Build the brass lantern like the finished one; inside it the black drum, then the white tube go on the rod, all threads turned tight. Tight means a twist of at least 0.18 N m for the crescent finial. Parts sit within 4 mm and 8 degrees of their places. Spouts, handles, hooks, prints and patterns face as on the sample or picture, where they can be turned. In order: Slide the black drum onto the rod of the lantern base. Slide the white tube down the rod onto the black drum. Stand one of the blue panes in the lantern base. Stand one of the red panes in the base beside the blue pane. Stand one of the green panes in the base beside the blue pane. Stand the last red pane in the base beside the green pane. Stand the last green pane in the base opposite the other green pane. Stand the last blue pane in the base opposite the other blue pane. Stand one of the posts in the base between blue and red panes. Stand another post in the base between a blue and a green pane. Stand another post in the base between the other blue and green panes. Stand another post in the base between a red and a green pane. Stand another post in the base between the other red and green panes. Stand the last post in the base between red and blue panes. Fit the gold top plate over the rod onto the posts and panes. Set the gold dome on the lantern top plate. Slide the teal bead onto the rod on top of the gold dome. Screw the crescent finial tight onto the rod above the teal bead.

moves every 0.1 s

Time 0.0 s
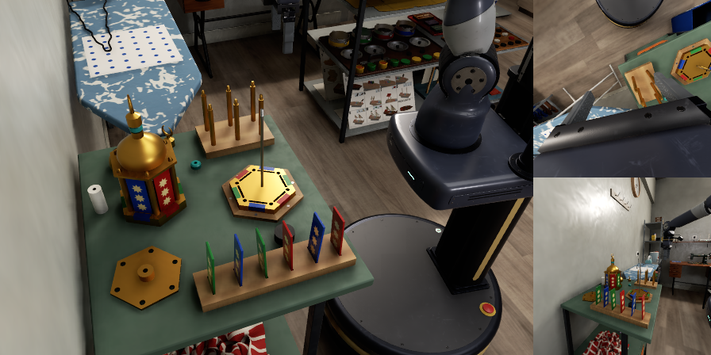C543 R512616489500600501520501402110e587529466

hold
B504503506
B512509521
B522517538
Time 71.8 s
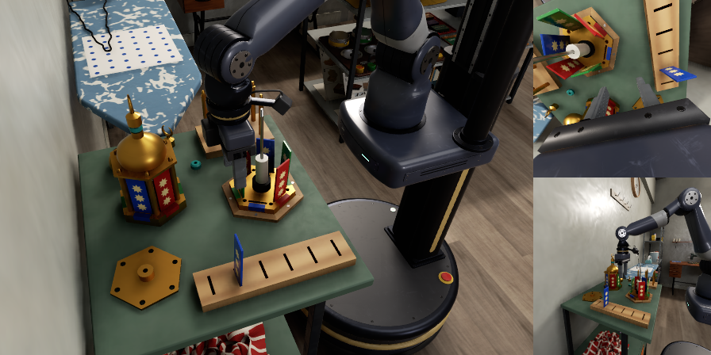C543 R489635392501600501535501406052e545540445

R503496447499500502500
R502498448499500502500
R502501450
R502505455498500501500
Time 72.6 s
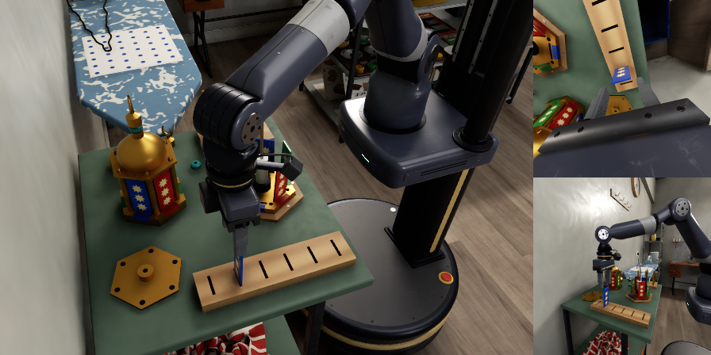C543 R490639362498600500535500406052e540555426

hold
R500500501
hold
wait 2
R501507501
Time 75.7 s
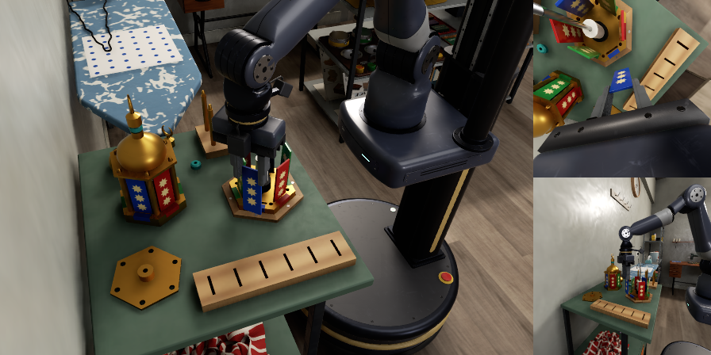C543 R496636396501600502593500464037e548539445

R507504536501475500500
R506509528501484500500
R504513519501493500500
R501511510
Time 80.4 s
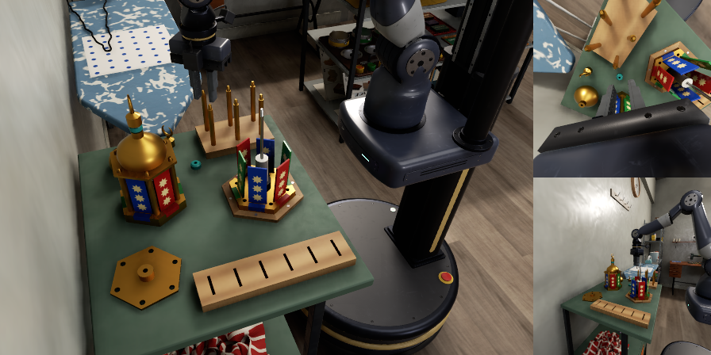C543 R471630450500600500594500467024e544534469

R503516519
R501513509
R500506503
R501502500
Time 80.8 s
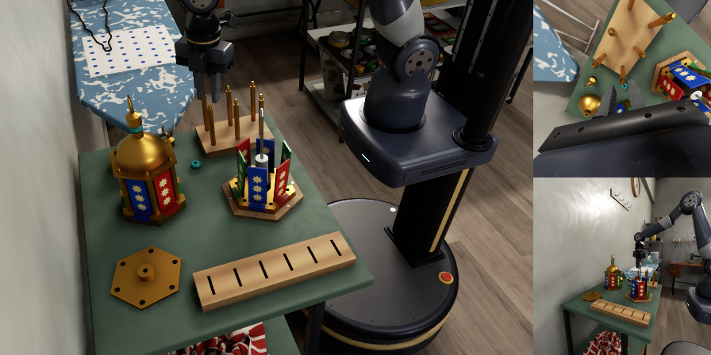C543 R471635455499600500594501467024e544535470

R501501500
hold
hold
hold
R501506500
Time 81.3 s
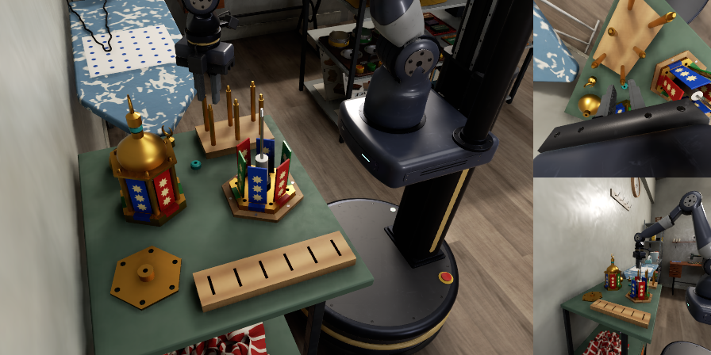C543 R471635455499600500594501467024e543535470

R501512500
R501513500500501499500
R500509500
R500505500500500500500
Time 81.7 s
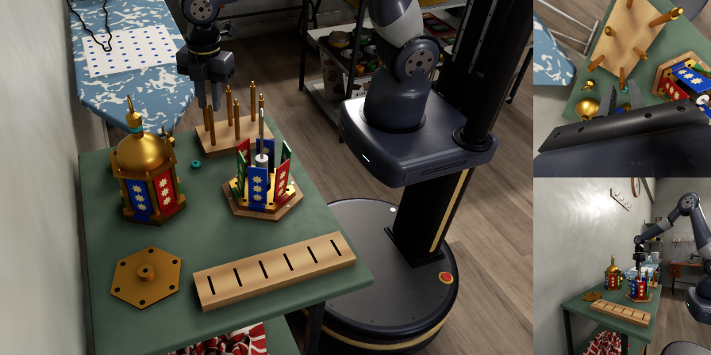C543 R471640455500600500594500466024e541536470

hold
hold
R501499501500500500476
hold
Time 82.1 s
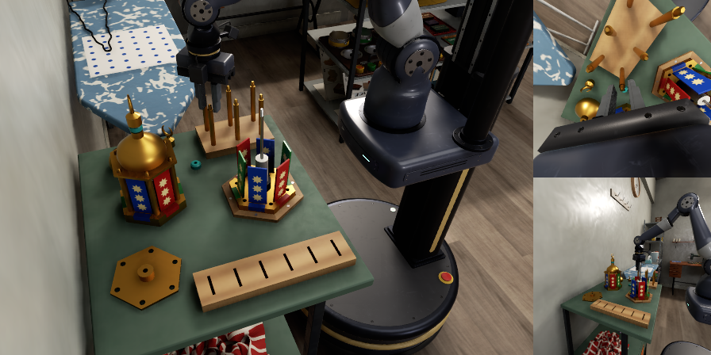C543 R472641455500600500594500466019e541536469

hold
hold
hold
hold
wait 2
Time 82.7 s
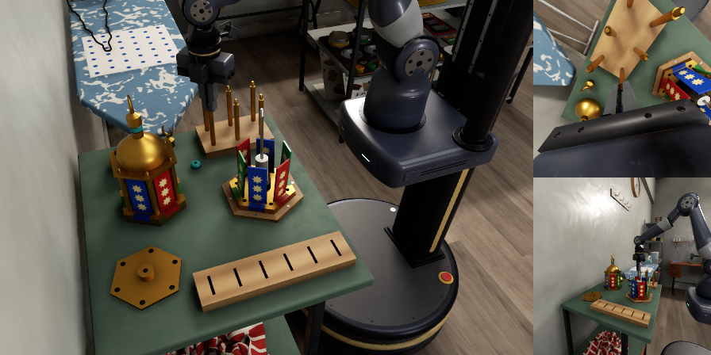C543 R472641455500600500594500466006e541536469

R500493500
R501485499
R506480496500501500500
R511481491500502500500
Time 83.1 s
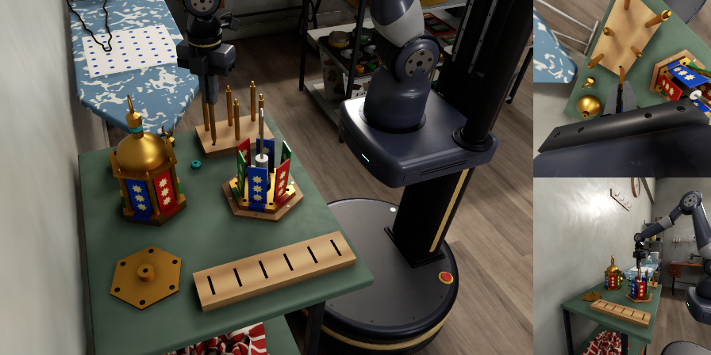C543 R473635454500600500594500465006e544535470

R520484482500504500500
R528488474500506500500
R533492470500507500500
R534496469500507500500
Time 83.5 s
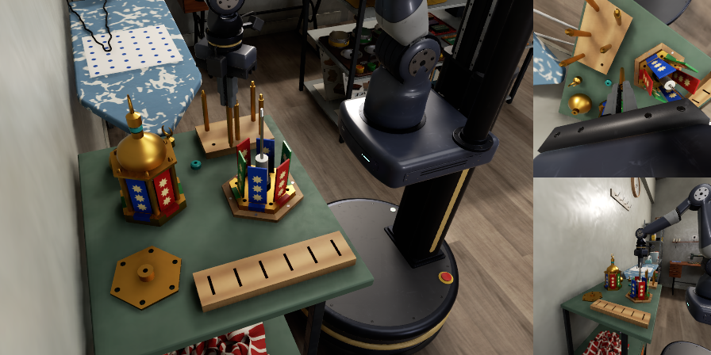C543 R485630442499600501590501457006e553531468

R532501471500507500500
R528505474499506500500
R519510482499504499500
R511513491
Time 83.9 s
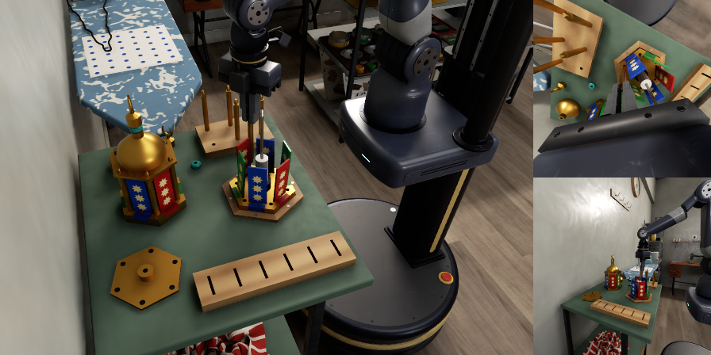C543 R495633433500600501587501450006e558530466

R504510496
R502505499
hold
R500501501
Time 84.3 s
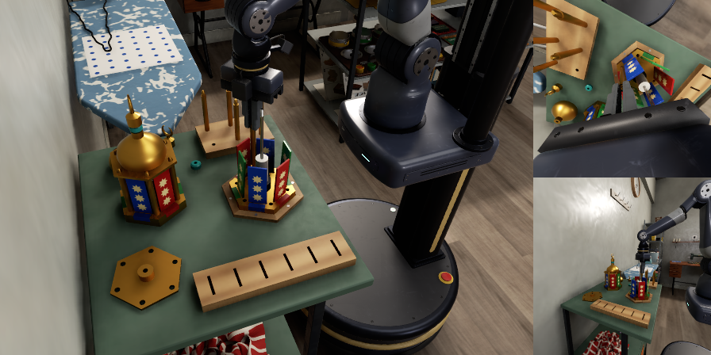C543 R496636432500600500587500450006e557530465

hold
hold
hold
R500500501500500501500
R500501501
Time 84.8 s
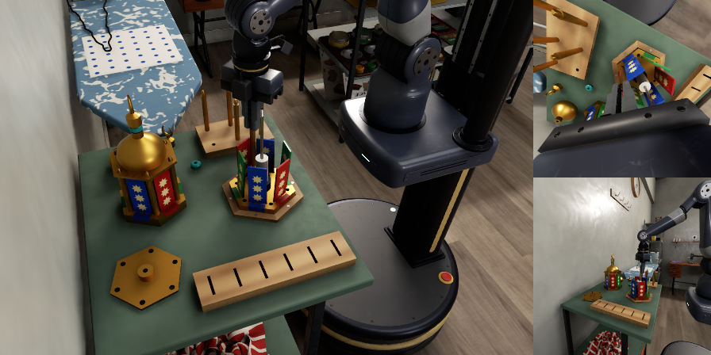C543 R495636432499600501587501450006e557530465

R501502501
R501504501
R500504501
R500504501
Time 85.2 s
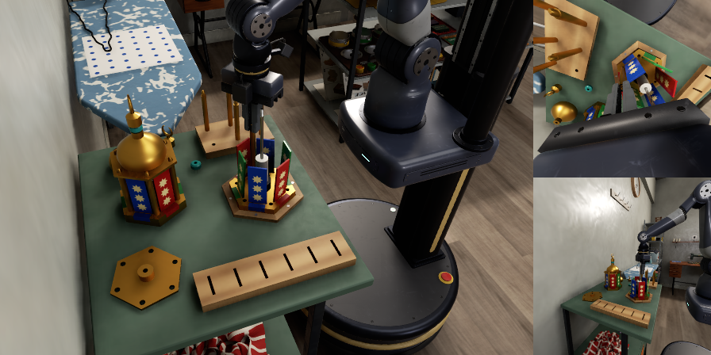C543 R496638432499600500587501450006e557530465

R500504501
R500505501
R500504501
R500504501
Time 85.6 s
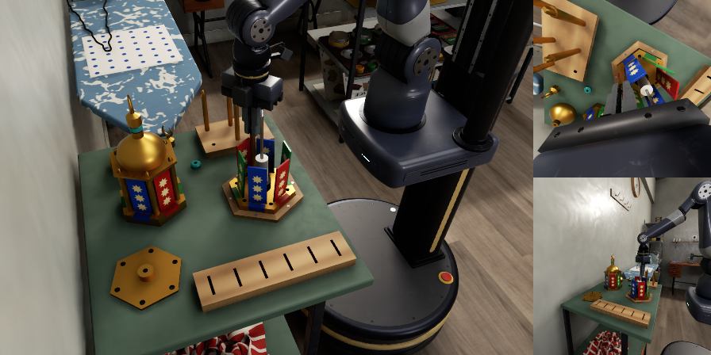C543 R495640432499600500587501450006e556531464

hold
R500501500
hold
hold
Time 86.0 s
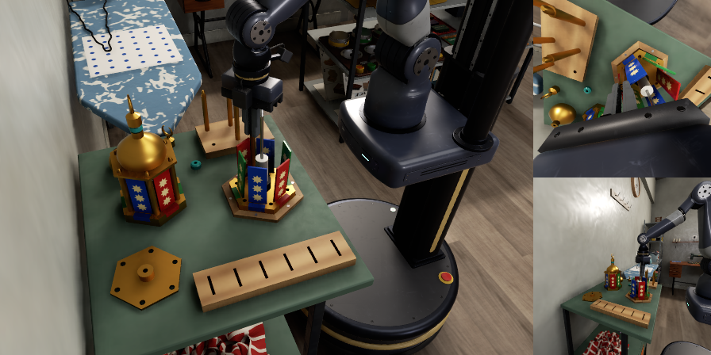C543 R495640432499600501587501450006e555531464

hold
hold
R500500501500500500511
hold
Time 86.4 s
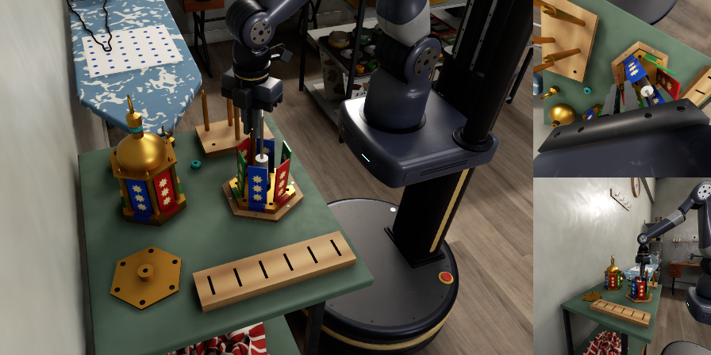C543 R495640432499600501587501450015e555531464

hold
hold
hold
hold
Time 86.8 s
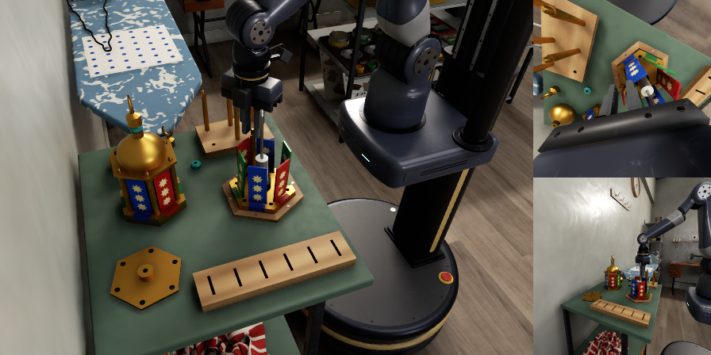C543 R495640432499600501587501450017e555531464

hold
hold
R501490501
R501481505
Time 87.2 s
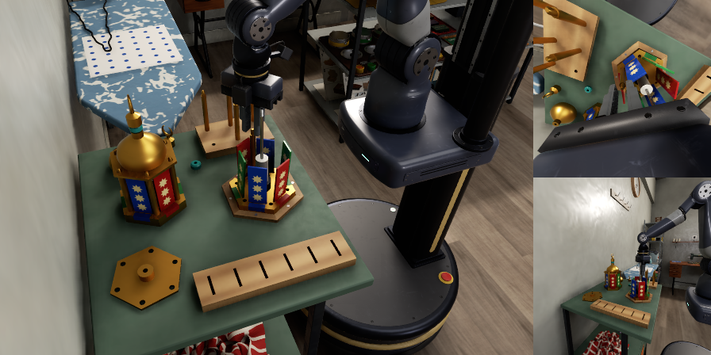C543 R495638432499600501587501450017e556531464

R503478517
R504481530500500500506
R505486542
R506491550
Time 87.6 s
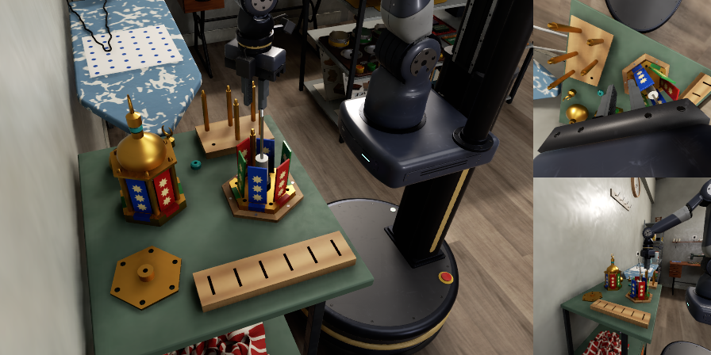C543 R497630446499600500587501450023e564528471

R507497553
R506503548
R504510535
R502514521
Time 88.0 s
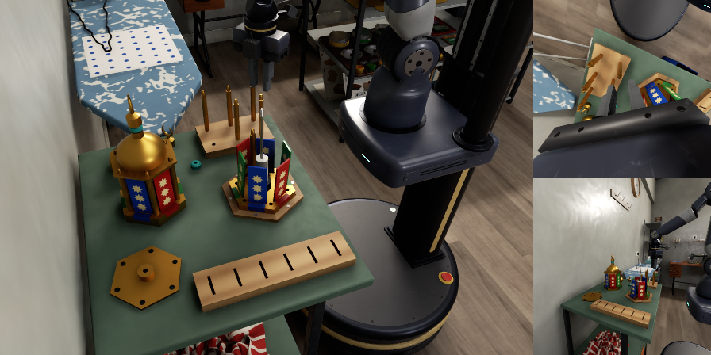C543 R500633464499600500587501450023e569527476

R501511509
R500506503
R500502501500500500500
R500501500
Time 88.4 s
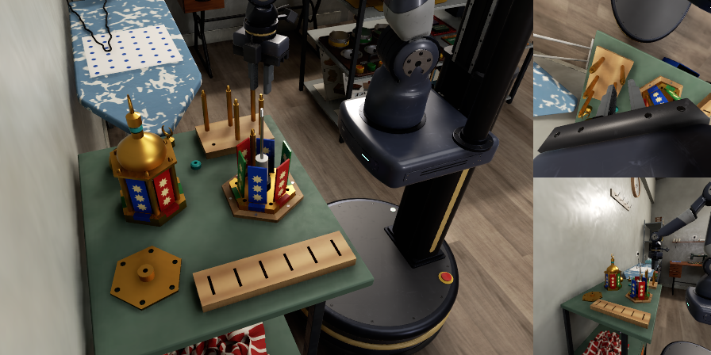C543 R500635465499600500587501450023e567527476

hold
hold
hold
R500506500
R500512500
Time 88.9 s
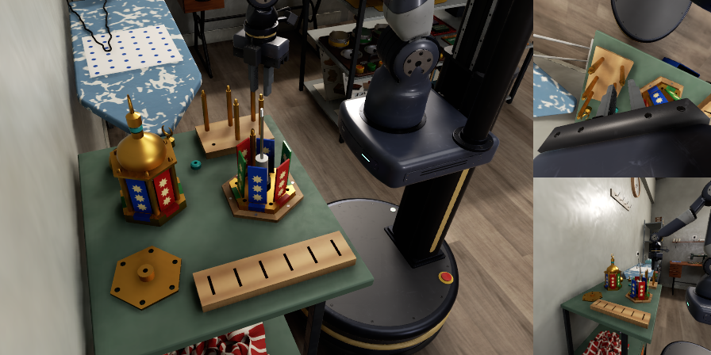C543 R500637465500600501587501450023e567527476

R500513500
R501510501
R501506501
hold
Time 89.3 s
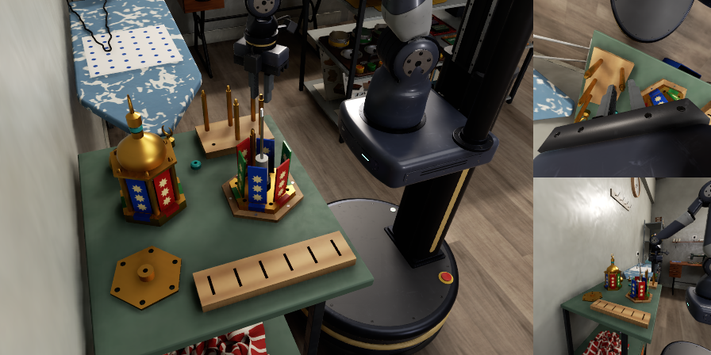C543 R500641465500600500587501450023e564528475

hold
R500499500500500500476
hold
hold
